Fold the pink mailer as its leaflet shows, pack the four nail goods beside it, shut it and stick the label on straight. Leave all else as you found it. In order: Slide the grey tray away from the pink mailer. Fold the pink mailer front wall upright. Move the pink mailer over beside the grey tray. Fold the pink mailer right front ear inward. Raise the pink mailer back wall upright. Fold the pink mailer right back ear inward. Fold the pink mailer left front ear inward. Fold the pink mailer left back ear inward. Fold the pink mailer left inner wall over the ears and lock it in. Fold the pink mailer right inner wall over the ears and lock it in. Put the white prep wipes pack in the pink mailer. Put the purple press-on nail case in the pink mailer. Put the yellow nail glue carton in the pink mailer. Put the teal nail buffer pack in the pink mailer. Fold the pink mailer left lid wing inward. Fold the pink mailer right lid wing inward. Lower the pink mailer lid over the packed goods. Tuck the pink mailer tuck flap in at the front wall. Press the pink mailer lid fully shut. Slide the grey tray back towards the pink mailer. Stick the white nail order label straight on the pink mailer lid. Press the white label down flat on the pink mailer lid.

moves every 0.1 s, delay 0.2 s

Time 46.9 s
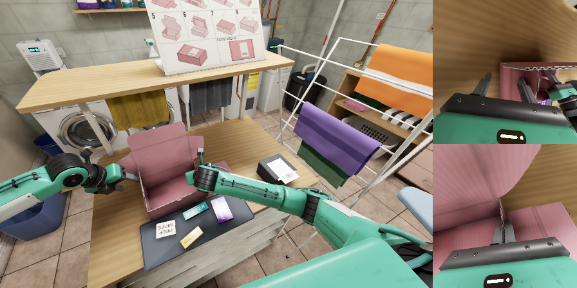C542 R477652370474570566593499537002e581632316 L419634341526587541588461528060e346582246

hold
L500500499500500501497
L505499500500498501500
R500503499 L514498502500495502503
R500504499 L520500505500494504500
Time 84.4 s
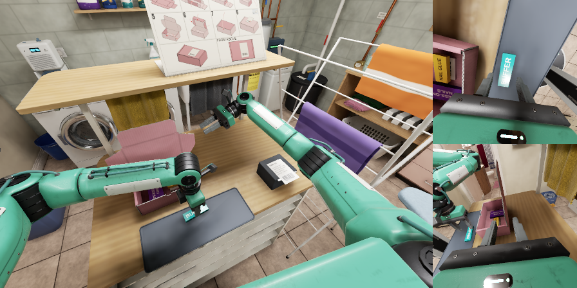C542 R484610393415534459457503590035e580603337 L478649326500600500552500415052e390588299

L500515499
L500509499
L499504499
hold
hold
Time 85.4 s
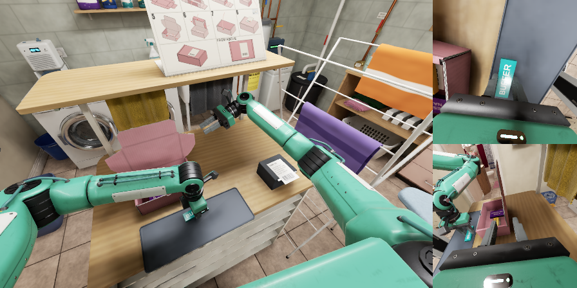C542 R484610393415534459457503590035e580603337 L479658326500600500552500415031e392593298

hold
L499486499
L499472499500499500500e496484504
L498465500501493500500e495482504
L496466500500487500500e495486502
L495472501500484500500e496489501
L494478501500483500500
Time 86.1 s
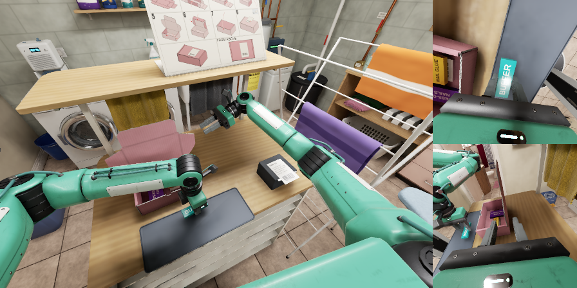C542 R484610393415534459457503590035e580603337 L479648326500600500556500417031e390588299

L493481502500482500500
L490484504500482500500
L485490506500482500500
L480495508500482500500
L478498510500483500500
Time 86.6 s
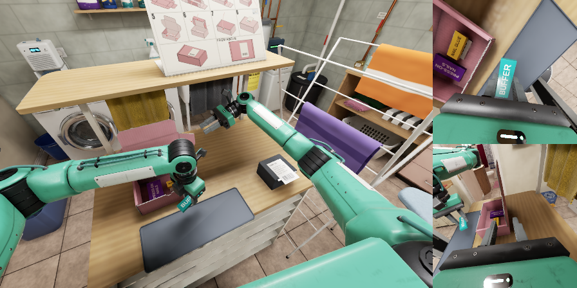C542 R484610393415534459457503590035e580603337 L475636328500600500580500440031e387583298

L477499510500483500500
L476499510500482500500
L476499511500482500500
L476499511500482500500
L476499511501482500500
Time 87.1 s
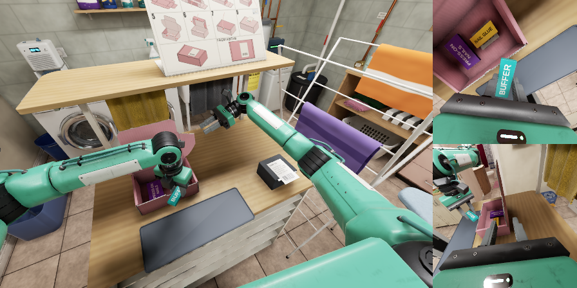C542 R484610393415534459457503590035e580603337 L464635333500600500595500470031e380583293

L476499511501483500500
L477499510500483500500e490498492
L477500511500482500500e491497493
L476499511500482500500
L476499511500482500500
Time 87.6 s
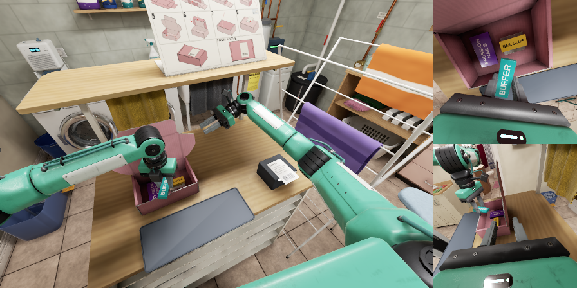C542 R484610393415534459457503590035e580603337 L450635340500600500600500503031e373583288

L477501510500483500500
L479511509500484501500
L482523508501486501500
L489536505501491500500
L495543501
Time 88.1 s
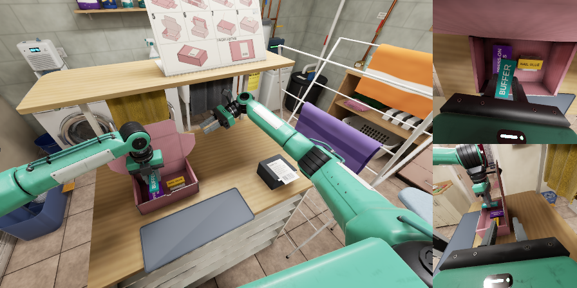C542 R484610393415534459457503590035e581603338 L438637346500600500593500536031e369584284

L499532499
L500517499e503505501
L501505499500500500500
L501501499500500500510
hold
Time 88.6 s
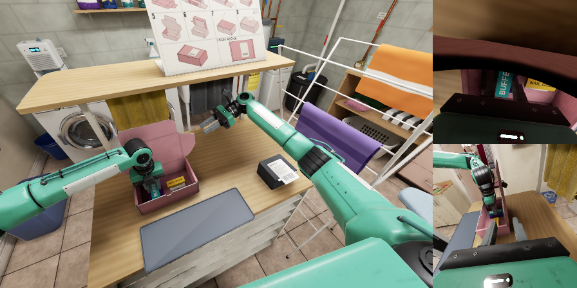C543 R484610393416534459457503590035e581603337 L434654348500600500590500544031e370591281

L500499499
hold
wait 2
L500483498503503499500
L499466497506506498465
L495456496509509497500
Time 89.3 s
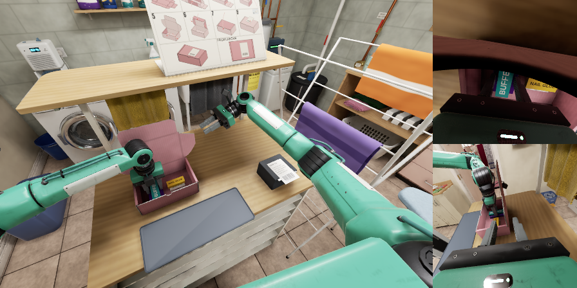C542 R484610393415534459457503590035e581603337 L435655348500600500590500544041e370591281

L493456495510511496500
L486465493511512495500
L480478492512513495500
L476488491512513495500e474493463
L475491490512513495500
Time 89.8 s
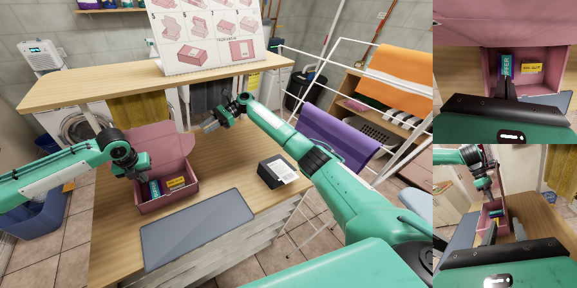C542 R484610393415534459457503590035e580603337 L430633345509598518596487523002e359584273

L475491490513513496500
L476492490513513496500
L476492490512513495500
R498499498 L476491491512513495500
R489499493500499500500 L476492490513513495500
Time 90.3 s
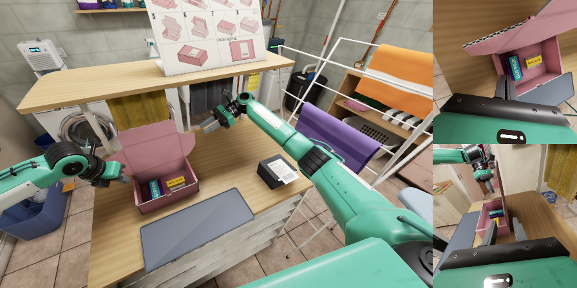C542 R484610393416534459457503590035e581603338 L416629340524590537597477494002e347581250

R477499487 L476491490513513495500
R465499482e483502503 L476491490512513495500
R458499478e480502504 L477491491512514496500
R455499476 L480492496513514496500
R457499477500500500500 L483492504513513495500
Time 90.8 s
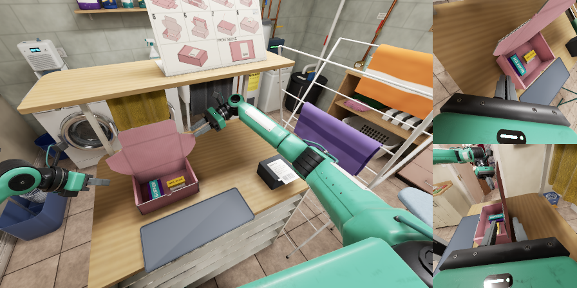C542 R472610388416534458456503590035e577604338 L403624335542577548590473465002e340577227

R466499482 L488492512513513495500
R478499488500500500476 L492492518513513496500
R490499493501500500500 L494492521513514496500
R499498497501500501465 L494492521513514496500
R502499499501500501500 L493492520513513496500
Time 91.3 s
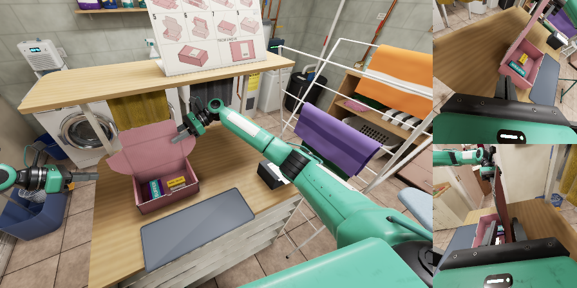C542 R453610378416535457456504590023e567607338 L395620341561560552575478437002e341579221

R502499498 L494492519513513496500e508519524
L499493520513513495500e509517528
R502499499 L508494521513513495500e512520531
L522496519511511497500
L532498515509509498500
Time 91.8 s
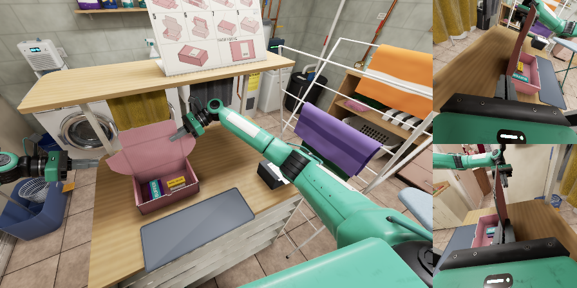C542 R453610378416535458456502590002e567607338 L392617352578541546554490417002e344588232

L527500501506506499500
L517501487504502500510
L512501482
L514502485500500500530
L515502495
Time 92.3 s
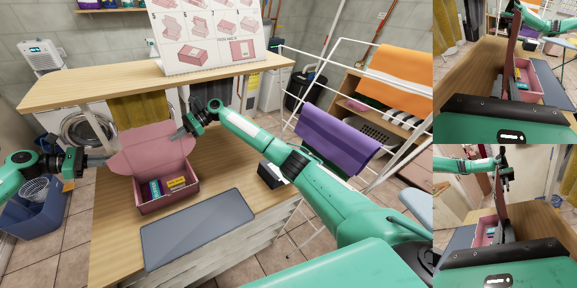C542 R453609377416534457455502589002e567607338 L403617354584534542544500410012e348596239

L514502503500500500528e503502508
L512501507e504502512
L510500507e504501512
L510500505e503501510
L512499502e503502508
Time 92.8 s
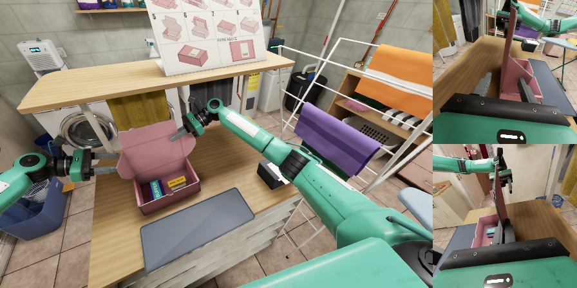C542 R453610377417535457454502589002e566607338 L409618354585533542544500410060e348597239

L517499503
L521498505500500501488
L522498508
L520497510500500500490
L517495507499499499500
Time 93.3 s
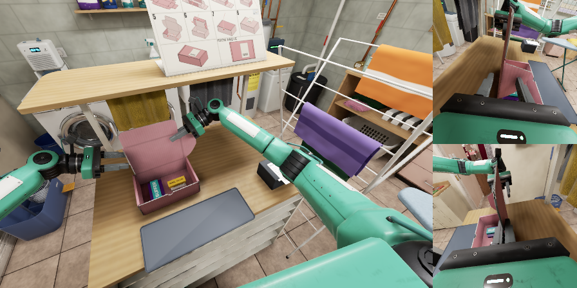C542 R453610378416535458456502590002e567607338 L417618357585534541544500410048e350597242

L513494503498499499479
L507495503
L501497505500500500490
L499499506500500500480
L499499504
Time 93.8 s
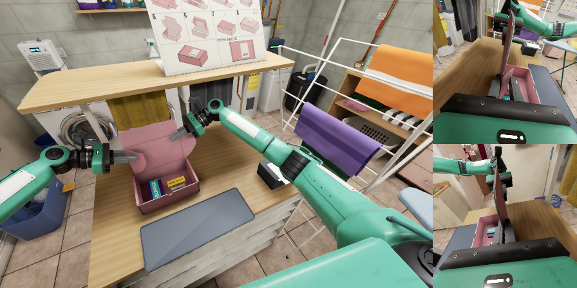C542 R453610377416534458456502590002e567607338 L423617360585534541545498410013e352598247

hold
hold
hold
R501499498500500501527
hold
hold
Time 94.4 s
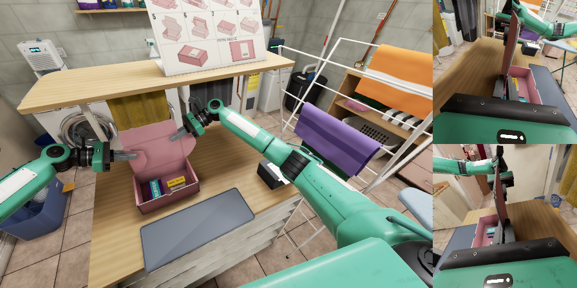C542 R453610378416535458456502590002e567607338 L422617361585534540544498410007e352599249

hold
R511502503
R530507511e514498500
R543511514
R546511512 L502498500
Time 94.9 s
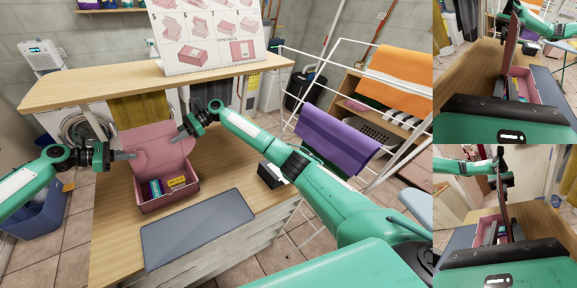C542 R454610378416534458456502590029e568608338 L422617362585534541544498410007e352599249

R538510501501499500500
R523506486502499500500
R509505475
R499503470e515508491
R491502469e508507493
